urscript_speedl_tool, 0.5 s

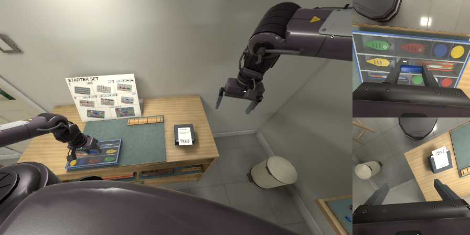R 228 366 327, 0 100 0, -97 0 23, 110. L -466 657 260, 0 100 0, -99 0 -11, 50. Base. Camera 1553, 0 80 61, 100 0 0

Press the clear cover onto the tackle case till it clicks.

speedl(in_tool([-0.001, 0.005, 0.000, 0.00, 0.00, 0.00]), a=5) # right
rq_move(0) # right
speedl(in_tool([-0.001, 0.002, -0.028, 0.00, 0.00, 0.00]), a=5) # left
rq_move(163) # left
set_base([0.000, 0.000, 0.000])
